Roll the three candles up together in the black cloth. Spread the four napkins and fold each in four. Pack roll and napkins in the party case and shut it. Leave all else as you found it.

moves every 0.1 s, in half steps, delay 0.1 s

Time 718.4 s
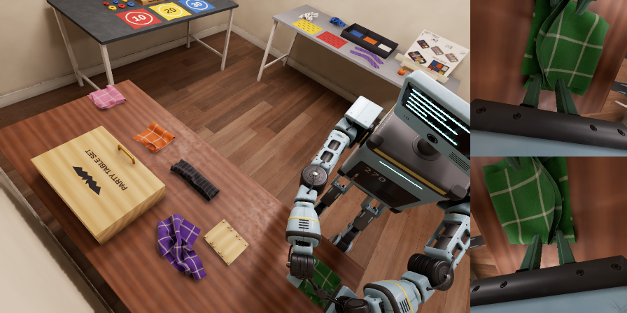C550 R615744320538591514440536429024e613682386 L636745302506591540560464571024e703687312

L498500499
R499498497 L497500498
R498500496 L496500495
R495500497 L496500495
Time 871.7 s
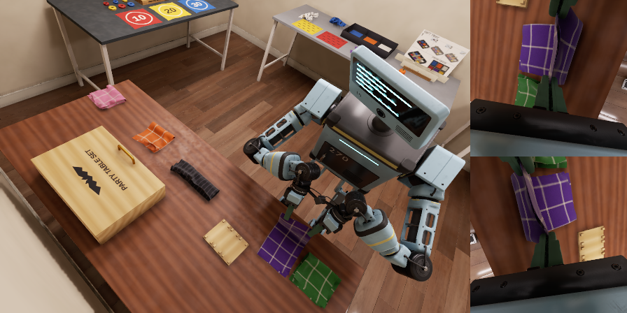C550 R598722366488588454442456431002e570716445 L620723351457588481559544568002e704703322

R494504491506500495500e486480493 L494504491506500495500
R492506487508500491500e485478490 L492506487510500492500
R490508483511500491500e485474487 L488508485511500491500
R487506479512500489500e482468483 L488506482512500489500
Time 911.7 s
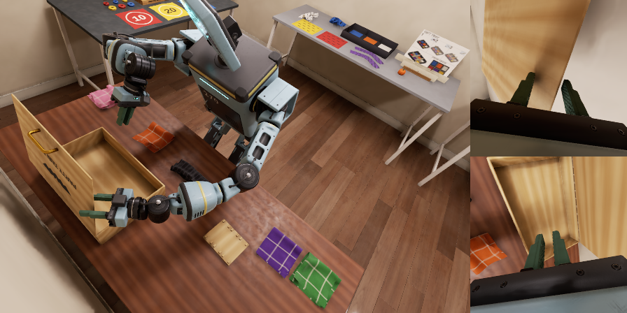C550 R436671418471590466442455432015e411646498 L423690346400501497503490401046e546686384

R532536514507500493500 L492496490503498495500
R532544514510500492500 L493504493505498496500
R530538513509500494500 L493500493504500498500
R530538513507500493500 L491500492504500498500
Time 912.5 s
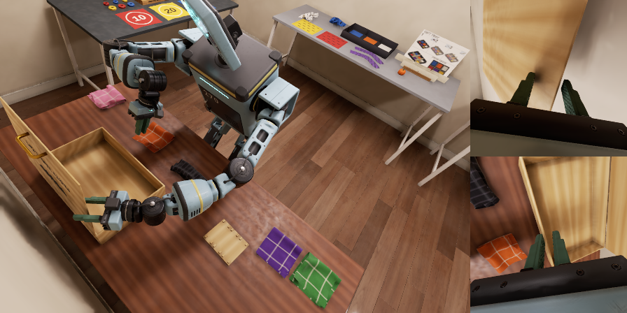C550 R448686424479595476438468428015e411652495 L420690342400506497503495400046e540681385

R503506502
R500502500502500501500 L498500499
hold
hold
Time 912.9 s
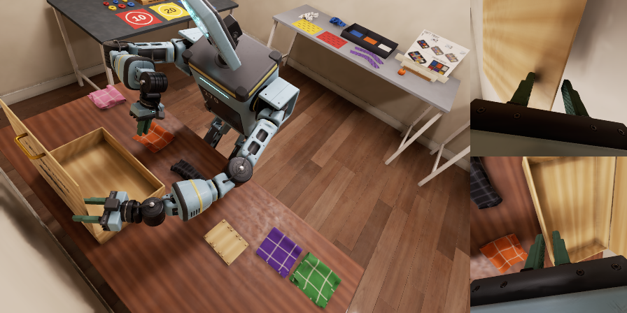C550 R449687424480595477438469428015e412653494 L420690342400506497503495400046e539681386

R500500500
R502500504 L502500504 B502500500
R506500509 L506500509 B504500501
R509500511 L507502512 B507500501
R512502515 L510502517 B510500501
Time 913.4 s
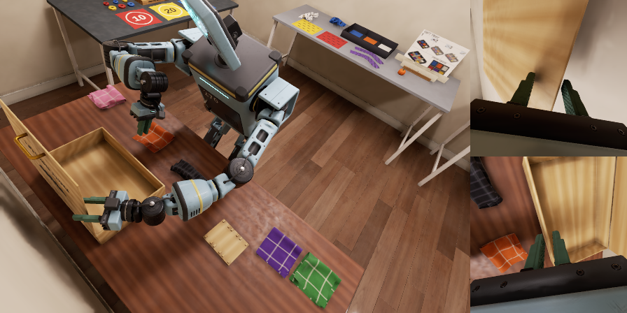C550 R449687424479595477438469428015e411653494 L420689342400506496503495400046e540681385

R514502519 L511502522 B512501501
R514500522 L514502522 B514501502
R516500523 L514500522500502500500 B515500502
R516500523500502500500 L513500523 B514500502
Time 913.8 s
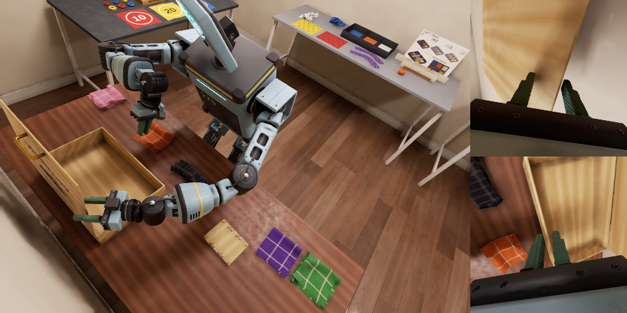C550 R449687424479595477439469427015e406653489 L420690342400506496504495400046e545682376

R513500523 L512502525 B513500501
R514498522 L514500522 B512500501
R513500516 L510500517 B510500501
R509500511 L507500512 B507500501
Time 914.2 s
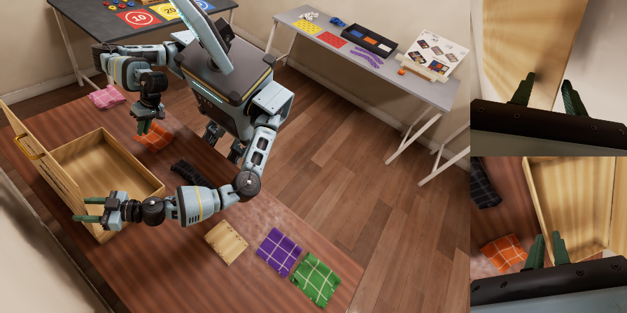C550 R449687424479595476438469428015e402653485 L420690342400506496504495400046e547682371

R506500509 L505498511 B505500501
L504498505
hold
hold
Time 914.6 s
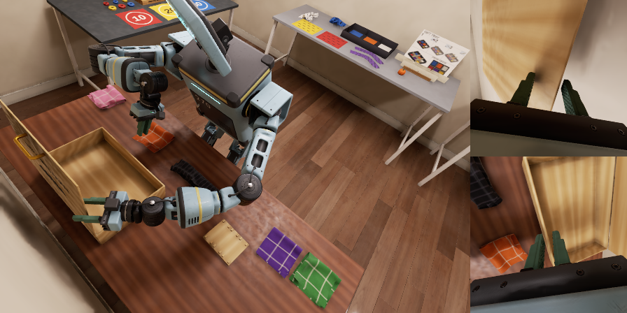C550 R449687424479595477439469428015e402653484 L420690342400506496504495400046e547682370

hold
R500500500
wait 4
L498500499
L498500496501500498500
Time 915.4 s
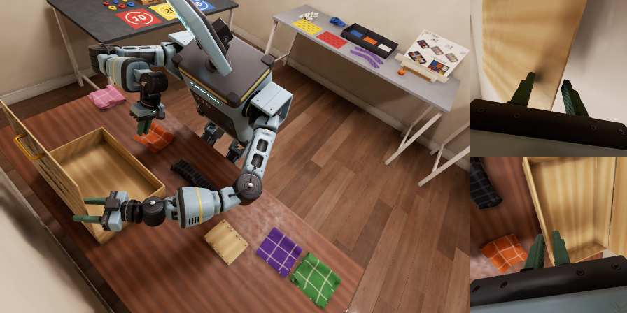C550 R449687424479595477439469428015e402653484 L420690342400506496504495400046e547682370

L496500495502500497500
L495500494504500498500
L495500494504500498500
L493502493502500497500
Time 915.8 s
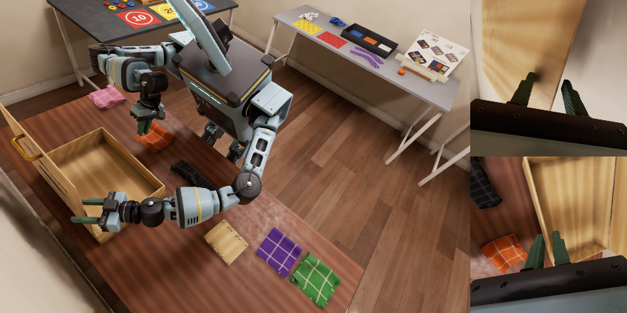C550 R449687424479595477439469428015e402653484 L419690341400507496503497400046e546681370

L493500493502500497500
L493500496504500498500
L493500496504500498500
L495502494502500497500
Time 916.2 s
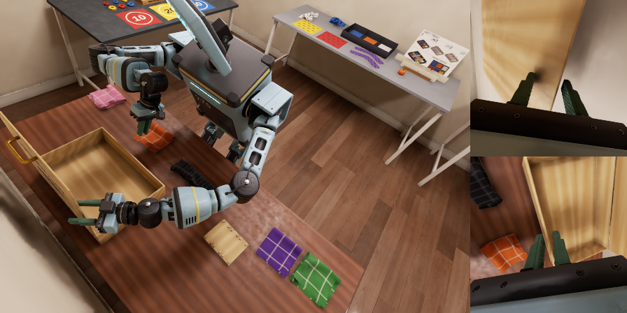C550 R449687424479595477439469428015e402653484 L418690340400509497503499400046e544679370

L494502491502500497500
L493502493504500498500
L495500494504500498500
L495500494502500497500
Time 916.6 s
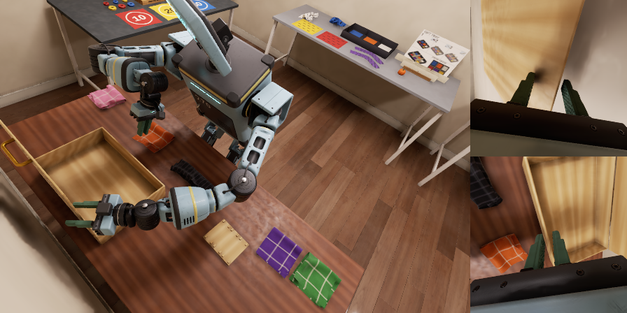C550 R449687424479595477439469428015e402653484 L416690338401512497503502400046e542678370

L495500494502500497500
L495502494
L496502495503500499500
L498502496
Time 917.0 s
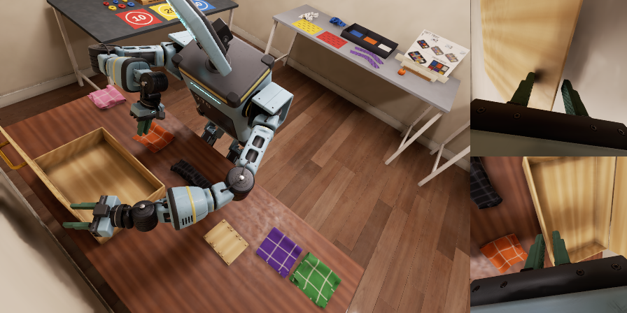C550 R449687424479595477439469428015e402653484 L415690337401513498503503400046e540676371

L499500497501500498500
hold
hold
hold
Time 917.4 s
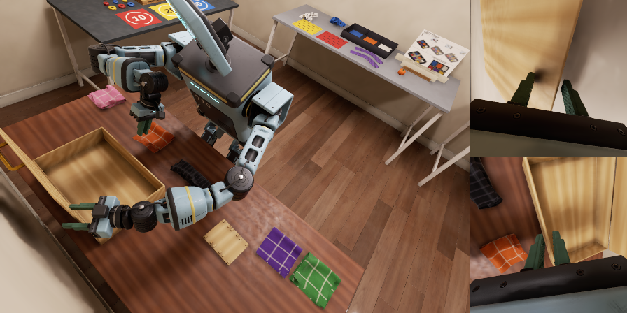C550 R449687424479595477439469428015e402653484 L415690336401514498503504400046e539676371

hold
L502500501
L506500502
L512500496
L515500488
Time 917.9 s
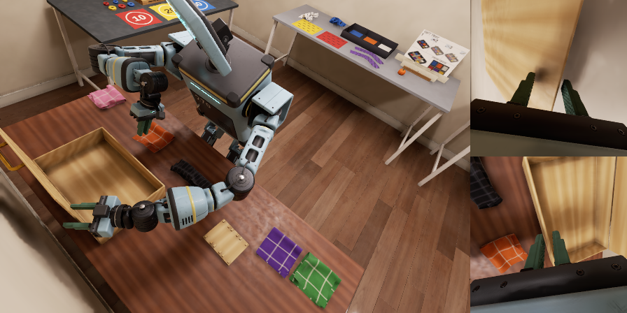C550 R449687424479595477439469428015e402653484 L416690336401514498503504400046e540676370

L516500487
L517500485
L517500485
L517500485
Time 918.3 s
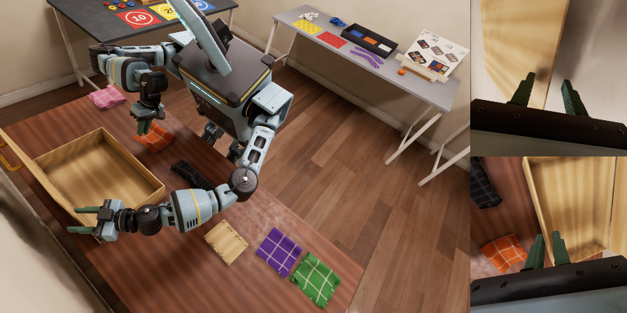C550 R449687424479595477439469428015e402653484 L420690334401514498503504400046e542676370

L517500485
L517500485
L517500485
L516500487
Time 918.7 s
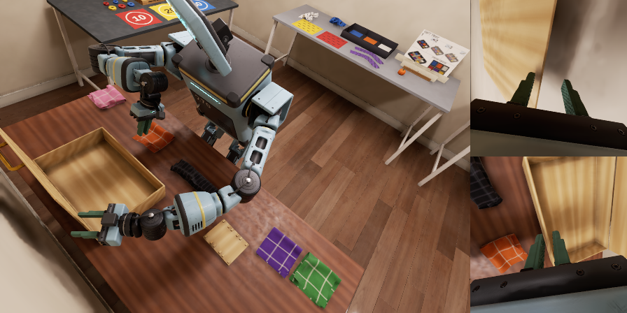C550 R449687424479595477439469428015e402653484 L424690330401514498503504400046e545676369

L512500489
L510502492
hold
L501500498
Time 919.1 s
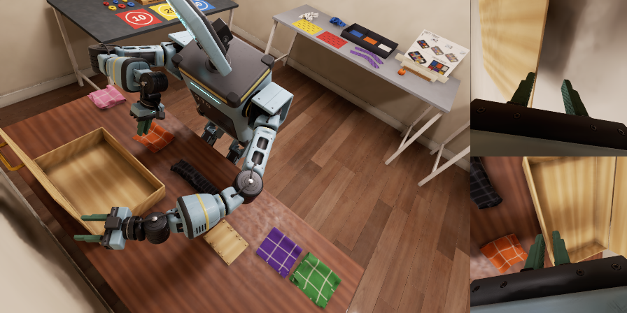C550 R449687424479595477439469428015e402653484 L426691328401514498503504400046e547676369

hold
hold
R500502500500500500540 L505500503503496499540
R500504500501500498540e499486504 L511500505506494499540
R499506502501500498540e496484509 L519500511509490497540
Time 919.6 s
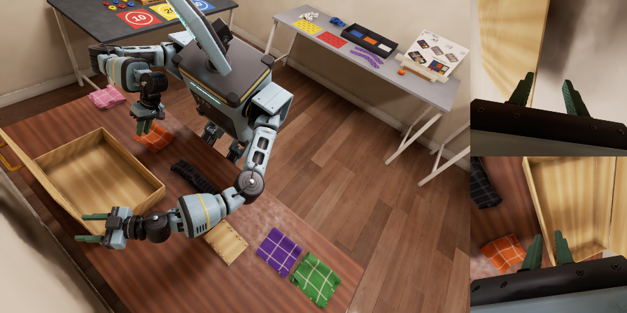C550 R449687424480595477438469427036e401652485 L427691329401515496505506400064e549676368

R497508501501500498540e496486509 L528502516513486495528
R498512503502500497540 L536502522516482494500
R498512503505500496527 L541504525520478492500
R498514503 L544504525520476492500
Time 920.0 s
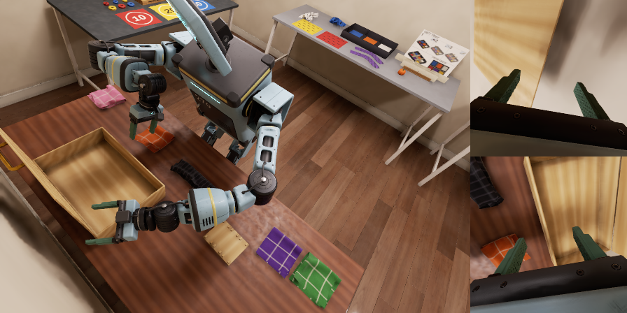C550 R448690424482596479438472427092e401651486 L434691333403520484519517403092e560666365

R499514502502500497500 L544504525520476492500
R499514502502500497500 L544508525521476490500
R498514503502500497500 L541506525521476490500
R498514503504500498500 L534510528521476490500
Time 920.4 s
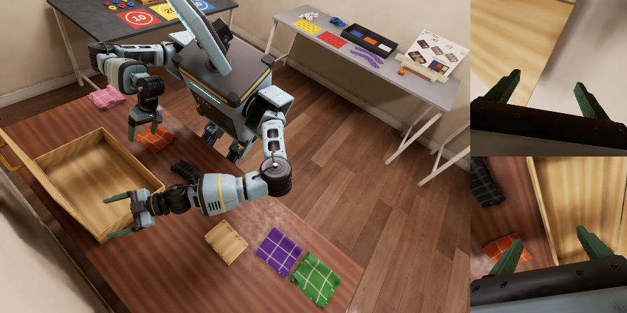C550 R448692425483597481437475426092e400652486 L443692338408528472535529411092e565652365

R497514501504500498500 L527510531520478492500
R497512501502500497500 L524512533522478493500e495456511
R497512501502500497500 L520514535523476491500e494470508
R499512502504500498500 L516512537521476490500e491480506
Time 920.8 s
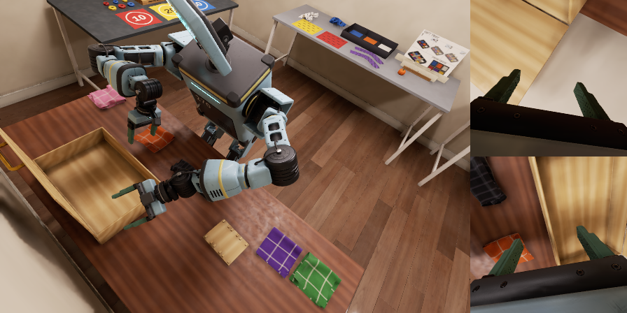C550 R448695425486597483437478426092e400655487 L449694345415538462552540424092e565640367

R499512502504500498500 L516512537520478492500e492486504
R497512501502500497500 L517512538520478492500e491492503
R496514502502500497500 L517514538520476492500e485490504
R496512502504500498500 L516512540520476492500e481484507
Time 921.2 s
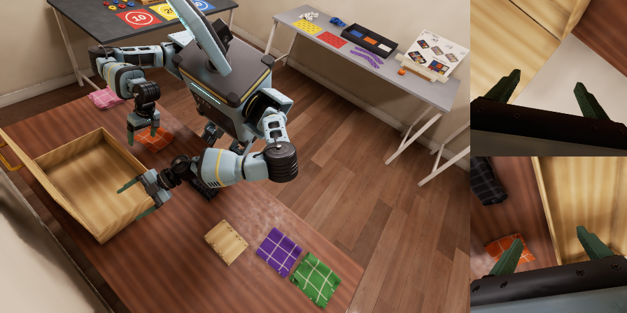C550 R447698425488598485436481425092e399657487 L453697354427551454568547444092e563636369

R496512502504500498500 L516512540522478493500
R499512502 L517514538523478491500
R499512502502500497500 L519514537521476490500
R499512502 L519512540520476492500
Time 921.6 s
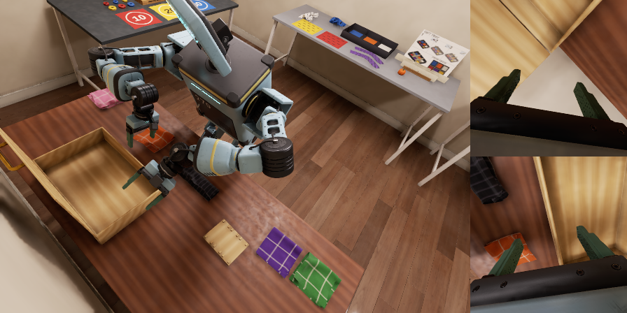C550 R447700426489599487436483425092e399658488 L457699361437561452578550462092e560634370

R496512502504500498500 L518512541520476492500
R497512501504500498500 L517514538520476492500
R497512501502500497500 L517514538520478492500
R499512502502500497500 L516514537522478493500
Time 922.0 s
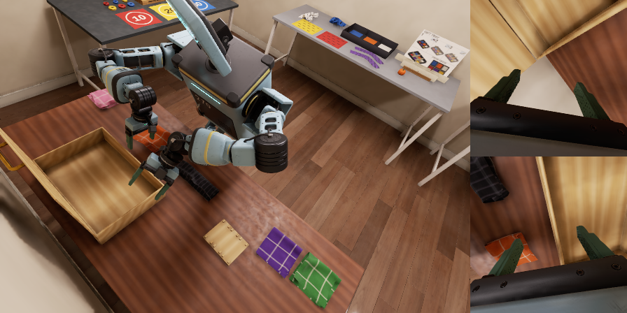C550 R446703426492599490436487424092e399660488 L461702371452573452586549487092e554631372

R499512502 L514514536522476493500
R499512502504500498500 L512514535521476490500e472492510
R497512501 L511516534521476490500e473496508
R497512501502500497500 L509516530522476493500e477502506
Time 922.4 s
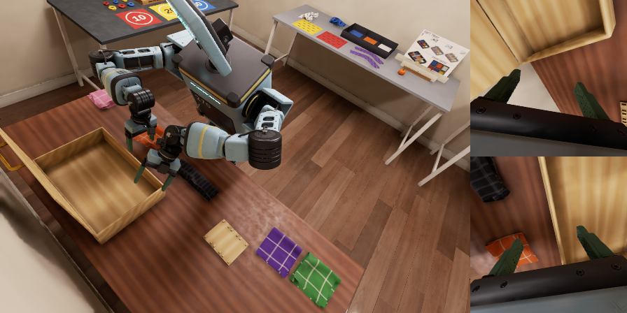C550 R446706426493599492436490424092e399662488 L464705378463582456589544508092e550630373

R496512502502500497500 L509518530522478493500e481504504
R496510502504500498500 L509514530520478492500
R499512502504500498500 L508514532520478492500
R499512502 L509516533522476493500
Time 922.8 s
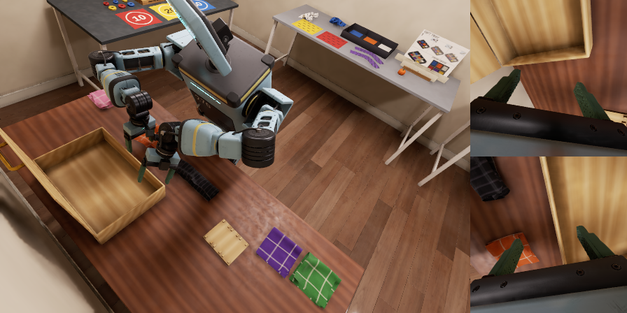C550 R445709427495600495436493424092e398664489 L466709386476591465588535532092e544631374

R499512502502500497500 L509516533522476493500
R497512501504500498500 L509516533520476492500
R497512501504500498500 L509516533520476492500
R499512502502500497500 L508514532522478493500
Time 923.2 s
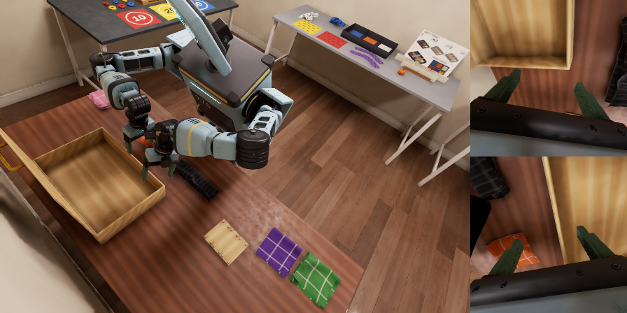C550 R444711427497600497435495424092e398665489 L468712392486596475583525550092e541633374

R498512503502500497500 L508514532522478493500
R496512502 L508516534521476490500e487510501
R497510501504500498500 L506514533520476492500
R499510502 L507512529519480493500
